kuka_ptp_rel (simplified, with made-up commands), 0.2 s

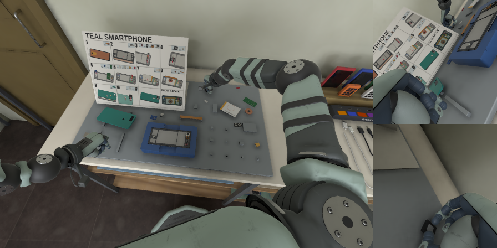R joints 97 35 50 67 30 7 -46, 657 -306 13, 1 0 -100, 100 -10 1, 6, tips 15 26 91, 15 51 91, 6 37 56, -8 34 51. L joints 129 23 -12 127 -47 18 -79, 448 170 81, 21 -19 -96, -69 66 -28, 0, tips 18 -37 67, 15 -39 104, 5 -36 62, -8 -33 56. Torso joints 761. Base. Head -18 57. Camera 122 -21 631, 51 -16 -84, -31 -95 0

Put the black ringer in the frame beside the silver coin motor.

R: PTP_REL {A1 1.37, A2 0.52, A3 -0.02, A4 1.54, A5 0.95, A6 0.27, A7 0.37}
R: GRIP(0.0)
R: SET_ring({ring_x 0.0, ring_y 0.5, ring_z -1.3})
L: PTP_REL {A1 1.23, A2 -1.99, A3 -0.04, A4 -2.40, A5 0.85, A6 -4.89, A7 0.56}
L: GRIP(0.1)
